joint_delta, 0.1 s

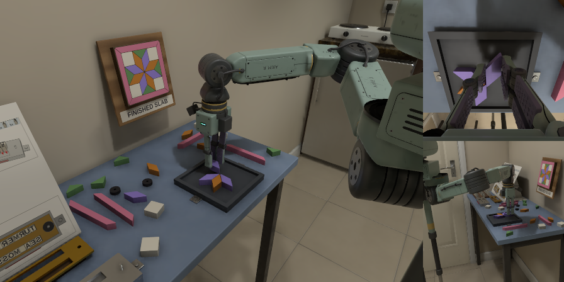R joints 51 106 -83 122 -73 87 55, 619 86 56, 0 0 -100, 28 -96 0, 24. Torso joints 549. Base. Camera 69 488 486, 71 -51 -48, -58 -82 2

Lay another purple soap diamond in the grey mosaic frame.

R499496493503493495502494 B500500500
